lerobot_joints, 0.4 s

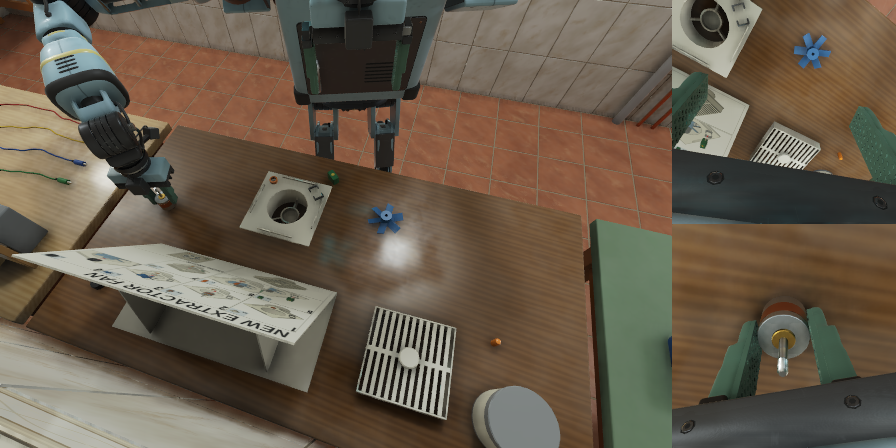R joints 63 89 -70 115 -102 70 -153, 331 -482 29, -1 -1 -100, 0 100 -1, 36. L joints 138 9 -92 96 121 -90 87, 364 -29 348, 0 0 -100, 0 100 0, 110. Torso joints 478. Base. Camera 787 -61 668, -49 -1 -87, 3 100 -3
{"right_j1.pos": 62.9, "right_j2.pos": 89.1, "right_j3.pos": -69.9, "right_j4.pos": 114.6, "right_j5.pos": -101.5, "right_j6.pos": 69.6, "right_j7.pos": -152.5, "right_grip.pos": 33, "left_j1.pos": 138.4, "left_j2.pos": 9.2, "left_j3.pos": -92.2, "left_j4.pos": 96.5, "left_j5.pos": 121.5, "left_j6.pos": -89.6, "left_j7.pos": 86.5, "left_grip.pos": 100, "t1.pos": 477.7, "forward.pos": 0.0, "left.pos": 0.0, "turn_left.pos": 0.0}

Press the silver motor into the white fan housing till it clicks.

{"right_j1.pos": 64.8, "right_j2.pos": 89.5, "right_j3.pos": -67.5, "right_j4.pos": 117.8, "right_j5.pos": -100.2, "right_j6.pos": 73.8, "right_j7.pos": -152.9, "right_grip.pos": 0, "left_j1.pos": 138.4, "left_j2.pos": 9.4, "left_j3.pos": -92.1, "left_j4.pos": 96.7, "left_j5.pos": 121.5, "left_j6.pos": -89.6, "left_j7.pos": 86.6, "left_grip.pos": 100, "t1.pos": 477.7, "forward.pos": 0.0, "left.pos": 0.0, "turn_left.pos": 0.0}
